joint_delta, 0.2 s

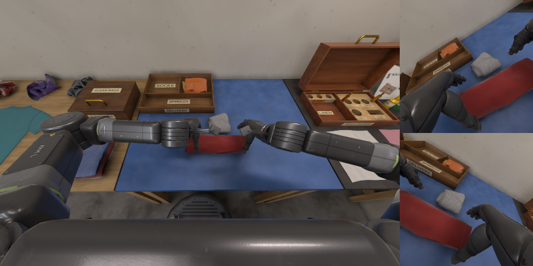R joints 58 64 -75 139 33 -73 84, 369 -178 73, 1 19 -98, 100 -3 0, 96, tips 15 -12 123, 21 106 124, 4 106 125, -13 107 122, -28 104 103. L joints 68 29 -86 128 31 -90 97, 375 8 73, -1 -19 -98, -100 4 0, 96, tips 15 12 123, 21 -106 124, 4 -106 125, -13 -107 122, -28 -104 102. Torso joints 295. Base. Head 0 54. Camera 82 -1 553, 55 0 -84, 0 -100 0

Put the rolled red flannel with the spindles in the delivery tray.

R495499498498492503502500t500501500i500500500m500500500r500500500l500501500 L495501497499494503500500t500500500i500500500m500500500r500500500l500500500 B500500500
